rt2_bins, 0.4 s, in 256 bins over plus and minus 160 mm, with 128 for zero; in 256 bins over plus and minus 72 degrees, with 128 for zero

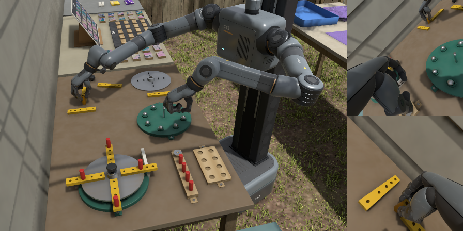R 773 -352 45, 0 0 -100, 98 -18 0, 10, tips 16 32 123, 24 58 125, 6 60 124, -13 40 63. L 582 159 164, -1 1 -100, -82 57 1, 12, tips 17 -26 108, 26 -66 109, 6 -44 75, -13 -40 67. Base. Camera 1182 962 871, -48 -66 -58, -81 59 0

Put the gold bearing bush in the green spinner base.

0 109 152 184 128 128 139 255 128 127 128 128 128 128 128 129 128 128 128 126 128 128 128 128 128 128 222 128 128 128 128 128 128 128 128 128 128 128 128 128 128 128
